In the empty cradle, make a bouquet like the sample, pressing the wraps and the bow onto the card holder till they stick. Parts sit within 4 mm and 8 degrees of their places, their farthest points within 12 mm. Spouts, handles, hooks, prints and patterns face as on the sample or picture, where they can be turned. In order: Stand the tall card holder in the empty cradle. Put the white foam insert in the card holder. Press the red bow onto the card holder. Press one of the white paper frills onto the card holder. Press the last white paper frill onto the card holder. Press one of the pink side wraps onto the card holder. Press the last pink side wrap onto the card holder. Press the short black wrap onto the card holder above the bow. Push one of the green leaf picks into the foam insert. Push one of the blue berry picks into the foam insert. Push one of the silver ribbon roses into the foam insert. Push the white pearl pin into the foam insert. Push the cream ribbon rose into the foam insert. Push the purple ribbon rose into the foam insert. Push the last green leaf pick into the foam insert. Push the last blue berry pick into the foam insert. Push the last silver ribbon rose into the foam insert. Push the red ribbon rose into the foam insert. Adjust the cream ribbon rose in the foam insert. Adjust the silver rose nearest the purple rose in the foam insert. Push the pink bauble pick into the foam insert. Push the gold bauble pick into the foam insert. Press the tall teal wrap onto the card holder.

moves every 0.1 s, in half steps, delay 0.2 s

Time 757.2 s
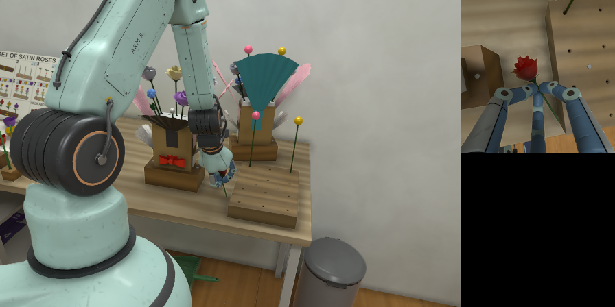C529 R505639464519592534566513426004t500491646i510505646m492504646e474498425

hold
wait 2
R504494496496498497500
R512488492496492496500
R521478485491486491500
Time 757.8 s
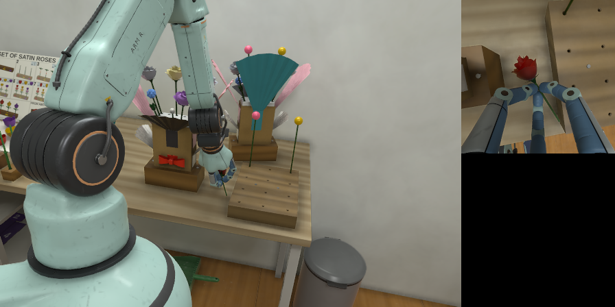C529 R505639464519592534566513426003t500491646i510505646m492504646e474498425

R531472477487480487500
R535466476485476483500
R537464472482472482500
R536464473481472485500i494497497m502500499
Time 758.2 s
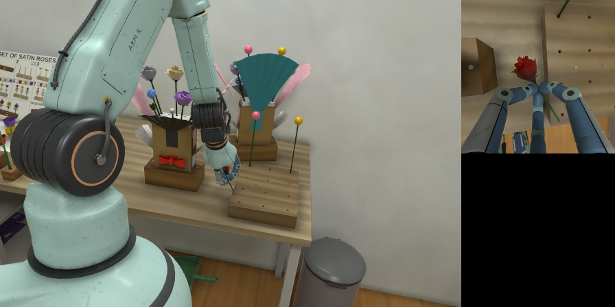C529 R509635461521593530572506431003t500491646i510505646m492504645e473494421

R532466475480472488500
R532468475478470489500
R529472478479470490500
R527474482478470493500
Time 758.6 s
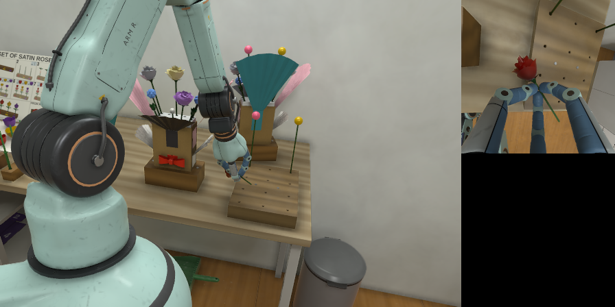C529 R517627454527594522586487451003t500491645i510505646m492504645e472489415

R521478485479470495500
R518482486479468495500
R519484488478468496500
R516488492479470499500
